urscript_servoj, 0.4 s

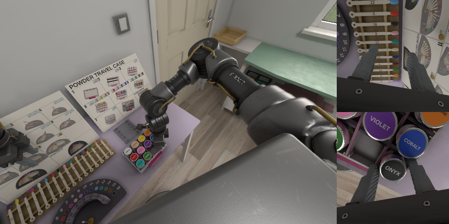R joints 88 12 -118 113 -64 -13 -62, 404 -109 46, 0 0 -100, 94 -33 0, 46. L joints 111 48 -124 111 -69 7 -111, 479 363 181, 0 0 -100, 99 16 0, 46. Torso joints 760. Base. Camera 119 -30 669, 57 -25 -78, -41 -91 0
servoj([1.5309, 0.2134, -2.0650, 1.9746, -1.1168, -0.2279, -1.0855]) # right
rq_move(148) # right
servoj([1.9385, 0.8448, -2.1586, 1.9434, -1.2001, 0.1180, -1.9370]) # left
rq_move(148) # left
set_torso([0.760])
set_base([0.000, 0.000, 0.0000])

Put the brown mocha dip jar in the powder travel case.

servoj([1.5977, 0.2506, -2.0337, 2.0376, -1.1465, -0.1770, -1.0608]) # right
servoj([1.9162, 0.8834, -2.1545, 1.9272, -1.2332, 0.0951, -1.6820]) # left
set_base([0.000, 0.000, 0.0002])
